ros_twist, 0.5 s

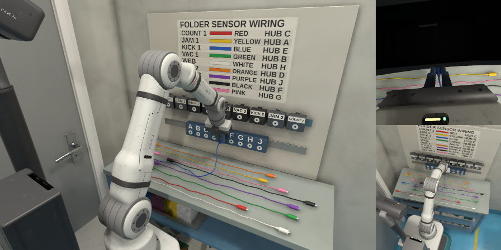R 645 17 131, 34 3 -94, 9 -100 0, 13. Base. Camera -228 -434 671, 73 53 -43, 58 -82 -3

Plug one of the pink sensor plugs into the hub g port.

twist: {linear: {x: -0.001, y: 0.000, z: 0.001}, angular: {x: 0.00, y: 0.00, z: 0.00}}
gripper: {position: 0.024}
cmd_vel: {linear: {x: 0.000, y: 0.000}, angular: {z: 0.000}}
